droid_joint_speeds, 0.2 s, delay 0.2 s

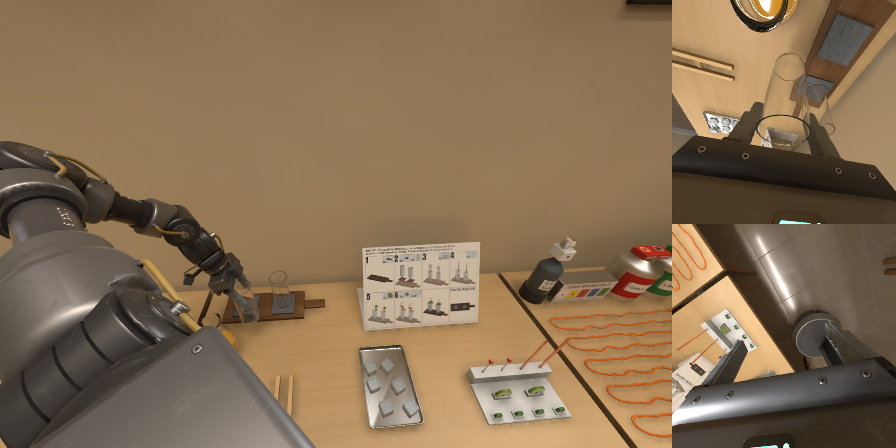R joints 115 49 -123 104 -73 12 21, 504 -395 383, 0 0 -100, -86 -50 0, 110. L joints 20 100 -67 105 -26 10 56, 301 592 228, 25 -23 -94, 67 75 0, 60. Torso joints 925. Base. Head 41 37. Camera 115 58 856, 60 53 -60, 66 -75 0

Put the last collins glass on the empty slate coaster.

[0.00, 0.01, 0.00, 0.00, 0.00, 0.00, -0.01, 0.00, 0.01, -0.43, 0.16, -0.98, -0.33, 0.39, -0.53, 0.55, 0.000, 0.000, 0.000, 0.00, 0.00, 0.00]
